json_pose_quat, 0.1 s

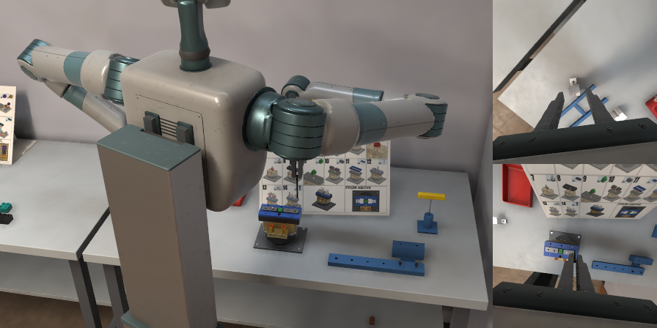R 421 -22 1084, 0 -1 -100, 40 -92 1, 7. L 230 437 914, 0 0 -100, 98 -21 0, 52. Base. Camera -837 -801 2019, 68 52 -52, 59 -81 -4
{"right": {"position": [0.421, -0.022, 1.084], "rotation": [0.003, 0.979, 0.203, 0.000], "gripper": 0.007}, "left": {"position": [0.230, 0.437, 0.914], "rotation": [0.001, 0.777, 0.629, -0.002], "gripper": 0.052}, "base": [0.000, 0.000, 0.000]}

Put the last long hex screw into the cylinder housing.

{"right": {"position": [0.405, 0.023, 1.068], "rotation": [0.001, 0.979, 0.204, 0.000], "gripper": 0.000}, "left": {"rotation": [0.002, 0.777, 0.629, -0.002]}}
